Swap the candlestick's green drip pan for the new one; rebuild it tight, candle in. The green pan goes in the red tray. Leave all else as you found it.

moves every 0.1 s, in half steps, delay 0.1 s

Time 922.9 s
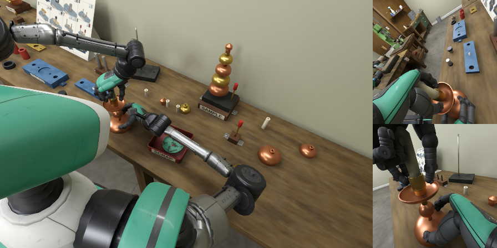C552 R445670387425566503493487599057t518510624i523580625m509583624r490541561l479540555e548641306 L443641387500600501600500508035t515478625i524428626m507428626r490460566l479461560e395567358

Rt497503500i500501500
Rt497502500m498498501r500500501l501500500
Ri500502500l501499501 L500502503499500498500
Rt497502500r500500502l500499502
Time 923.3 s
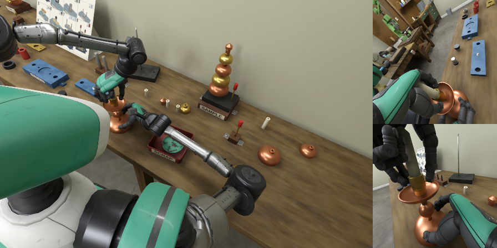C552 R445670387425566503493487599057t518510624i523580625m509583625r490541560l479541554e548641306 L443641387500600500598500518035t515478625i524428626m507428626r490460566l479461560e396568358

Rt497501500r500500502 L500502503500500500500t500495500i500505500m500505500
Rr500500502l500500502 Lt500493500i500506500
L500502500500502500500i500506500m500506500
Rt497502500 Lt500494500i500506500m500506500
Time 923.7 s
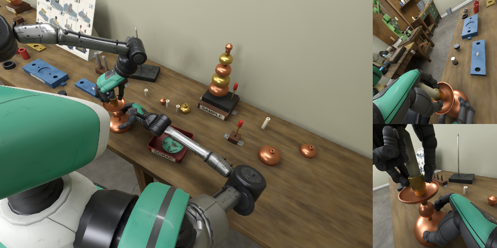C552 R445670387425566503493487599058t518510625i523581625m509583625r490541562l478540556e548641306 L443641387500600500598500518026t515473625i524433626m507432626r490460566l479461560e396568358

Rt497503500 L500500500500502500500t500499499i500502499m500501499
Ri500499500 L498500501500502500500t500492497i499505498m499503498r500500499l500500499
Rr500500499l500500499 L500500503500504500500t501485495i498507497m499506497r500500497l501500497
L500500503500504500500t501481494i498509497m499508497
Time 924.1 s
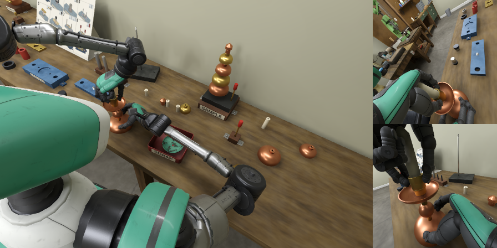C552 R445670387425566503493487599058t518510625i523581625m509583625r490541563l479540557e548641306 L443641387500600501599500517023t515472624i524434625m506434625r490460566l478461559e396568358

L500500500500512500500t502483495i499509498r500500497
Rt497502500i500501500 L500498500500532500500r500500497l501499497
L498498501499556498500
Rr500500501l501500501 L500500503499584498500r500500497e467478486
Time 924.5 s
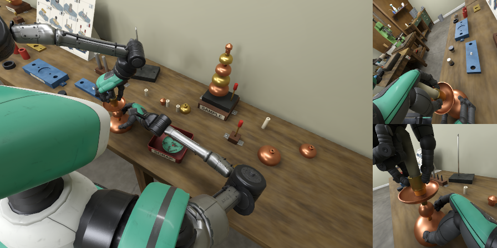C552 R445670387425566503493487599058t518510625i523581625m509583625r490541562l478540556e548641306 L443641387500600501600500501021t516471624i524435625m506435625r490460562l479461555e395567357

L500500503500604500500t500484496m500506498r500500497l500500498
Rt497503500i500499500m497498500 L501500502500612500500t499488497i499506498m501504499l500500498
Rt497504500r500500499l500500499 L501500502500614500500t499487496i498507498m501505498r500499497l500500498e420488483
L501500502500614500500t500485496i498508498m500506498l500499498
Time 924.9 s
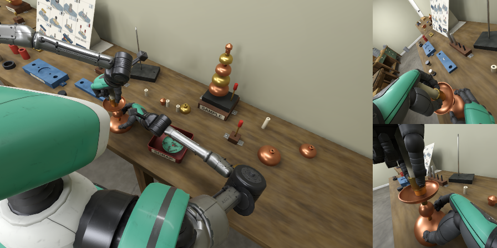C552 R445670387425566503493487599057t518510625i523581625m509584625r490541563l479540557e548641306 L443641387500600500576500435021t515471624i524435625m506434625r490460559l479460553e386564355

Rt497503500 L501500502500614500500t501484495i498509497m500508497
L501502502499614498500r499499499e379546490
L501502502499616498500l500499499
L501502502499616498500i499509498r500498499
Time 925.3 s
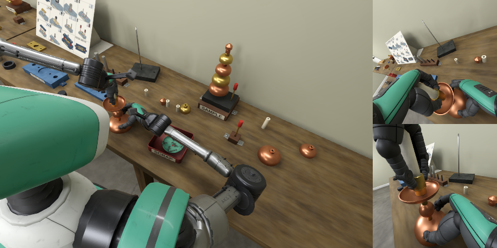C552 R445670387425566503493487599057t518510625i523581625m508584624r490541562l479540556e548641306 L442641387500600500507500400021t514470624i523435625m506434625r490459557l479459551e365567352

L503502500500612500500
Rt498504500m498497501 L503502500502606499500e427558475
Rr499500499l500500499 L503502500500600497500
L503502500499596498500
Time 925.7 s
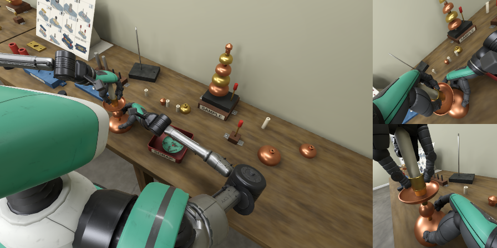C552 R445670387425566503493488599057t518510625i523581625m508584624r490541562l479540556e548641306 L442641387500600501436500423021t513471624i524436625m506435625r490457556l478458551e345580348

L503502500499596498500e483562511
L504502502498600501500e498574528
L503502500497604500500e518572540
Rt497503500 L503504500497608500500
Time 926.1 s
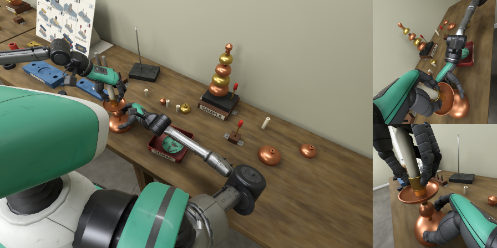C552 R445670387425566503493487599057t518510625i523581625m508583625r490541561l478540555e548641306 L442641387500600501402500481021t514472624i524436625m506435625r490457556l478458551e341592349

L503504500497614500500t503482495i499507498m500506498
L503502500497616500500
Rl501500501 L504502499496618501500e592506556
Rt497506499i500499500m498496500l501500500 L503502497497618503500
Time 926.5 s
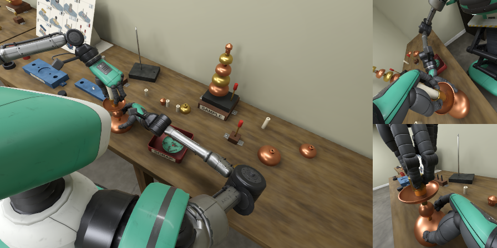C552 R445670387425566503493487599057t518510625i523581625m509583625r490541561l478540555e548642306 L442641387501600501416500555021t516472624i524436625m506436625r490457556l478458551e351599358

Rt497507499i500498500r500501499l501501499 L503502497497618503500e606494544
Rr500501498l500501498 L503502497497618503500t499482495m500505498e602492534
Rt497506500 L502502499497618503500
Rt497504500i500501500m497497501 L502502499498616501500e591484517
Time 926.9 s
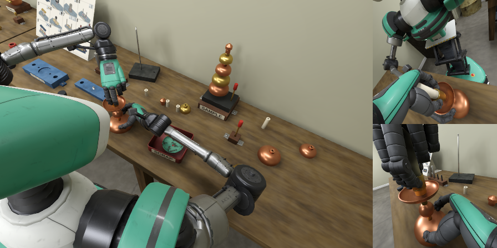C552 R445670387425566503493487599056t518510624i523579625m509584624r490542559l478541554e548641306 L442641387501600501482499598021t516471624i524436625m506436625r490457556l478458551e370599367

Rt497503500i500502500 L503502497500616503500e584446503
Rt497502500m497498501r500500501l501499501e498500501 L502500499500606503500e573420490
Rr500500502l501499502 L502500499498580504500e554434486
Ri500501500r500499503 L500500500498550504500e536460490
